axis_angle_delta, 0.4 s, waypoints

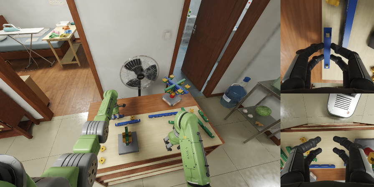R 377 -163 1018, -1 0 -100, -25 97 0, 31, tips 18 -23 146, 18 24 147, -18 24 147, -18 -24 147. L 631 248 883, 1 0 -100, -96 -27 -1, 12, tips 18 14 146, 18 -14 146, -18 -14 146, -18 14 146. Base. Head 5 45. Camera 116 7 1680, 71 6 -70, 8 -100 0

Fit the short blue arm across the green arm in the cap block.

right position: 0.0 0.0 0.0; gripper: 3.1; thumb: 0.0 0.0 0.0; index: 0.0 0.0 0.0; middle: 0.0 0.0 0.0; ring: 0.0 0.0 0.0
left position: -8.7 -6.2 11.3; rotation: 0.07 0.46 -0.89 1.0; gripper: 0.0; thumb: 0.0 -1.3 -0.6; index: 0.0 1.9 -0.8; middle: 0.0 1.8 -0.8; ring: 0.0 -1.9 -0.8
base: 0.0 0.0 0.0
